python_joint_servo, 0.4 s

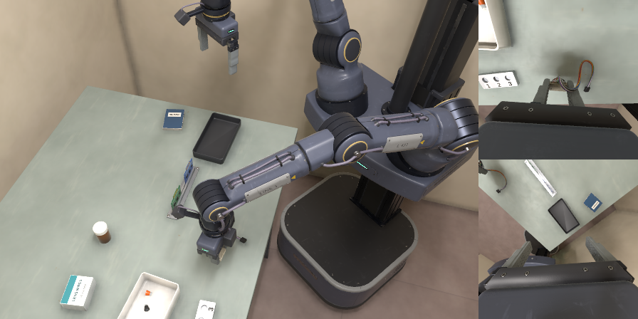R joints -1 10 5 82 -21 91 7, 432 -279 352, 0 0 -100, 0 -100 0, 110. L joints -21 83 -26 24 5 81 135, 670 28 59, -1 3 -100, -87 -49 -1, 34. Torso joints 509. Camera 949 460 1050, -39 -49 -78, -79 62 0
right.servo_j([-0.018, 0.177, 0.095, 1.423, -0.364, 1.582, 0.116])
right.gripper.move(0.110)
left.servo_j([-0.369, 1.454, -0.459, 0.414, 0.095, 1.410, 2.349])
left.gripper.move(0.034)
torso.move(0.509)

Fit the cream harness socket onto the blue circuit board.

left.servo_j([-0.373, 1.430, -0.450, 0.458, 0.104, 1.377, 2.342])
left.gripper.move(0.024)
